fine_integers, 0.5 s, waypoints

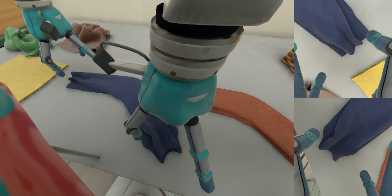R 226 63 64, 0 0 -100, 86 -50 0, 89, tips 0 -52 123, 95 0 110, 0 51 123, -97 0 108. L 244 385 64, 0 0 -100, -91 -42 0, 90, tips 0 52 123, 95 0 110, 0 -51 123, -92 0 112. Base. Head 34 52. Camera 139 42 242, 51 35 -78, 56 -83 0
22638,6343,6399,27227,15626,-28,8944,0,-5174,12331,9514,0,10958,0,5111,12336,-9653,0,10828,24390,38477,6369,-26472,16865,63,8972,0,5183,12296,9491,0,10978,0,-5128,12336,-9195,0,11225,0,0,0,5990,9013

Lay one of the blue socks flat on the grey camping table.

22638,6343,11399,27221,15632,-24,8991,0,-5198,12330,9649,0,10827,0,5147,12334,-9663,0,10856,24390,38477,11369,-26493,16838,114,9009,0,5202,12294,9661,0,10815,0,-5165,12335,-9647,0,10843,2,3,-4,5989,9012
